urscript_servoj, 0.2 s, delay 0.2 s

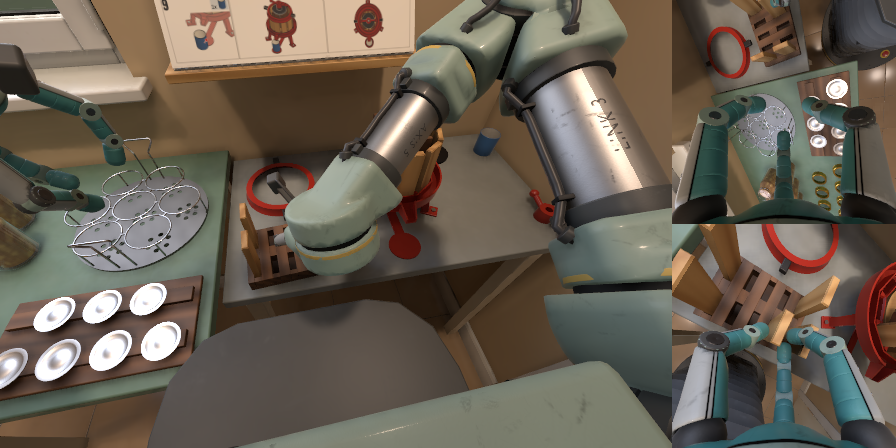R joints 112 11 -110 143 -151 102 11, 394 -27 130, 58 6 -81, 8 -100 -2, 18, tips 0 -28 146, 10 6 146, -10 6 147. L joints 119 56 -75 125 -100 116 -129, 365 205 328, 21 -24 -95, -96 -25 -15, 48, tips 0 32 146, 28 -16 147, -28 -16 147. Torso joints 253. Base. Head -11 51. Camera 99 -13 523, 61 -12 -78, -19 -98 0
servoj([1.9619, 0.1914, -1.9276, 2.4961, -2.6325, 1.7846, 0.1845]) # right
rq_move(222) # right
set_thumb([0.000, -0.028, 0.146]) # right
set_index([0.010, 0.006, 0.146]) # right
set_middle([-0.010, 0.006, 0.147]) # right
servoj([2.0848, 0.9789, -1.3071, 2.1741, -1.7396, 2.0175, -2.2491]) # left
rq_move(169) # left
set_thumb([0.000, 0.032, 0.146]) # left
set_index([0.028, -0.016, 0.147]) # left
set_middle([-0.028, -0.016, 0.147]) # left
set_torso([0.253])
set_base([0.000, 0.000, 0.0000])
set_head([-0.1946, 0.8915])

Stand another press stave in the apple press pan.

servoj([1.9611, 0.1883, -1.9266, 2.4929, -2.6314, 1.7850, 0.1845]) # right
rq_move(232) # right
set_thumb([0.000, -0.022, 0.146]) # right
set_index([0.008, 0.005, 0.146]) # right
set_middle([-0.010, 0.006, 0.146]) # right
rq_move(170) # left
set_middle([-0.028, -0.016, 0.146]) # left
set_base([0.000, 0.000, 0.0002])
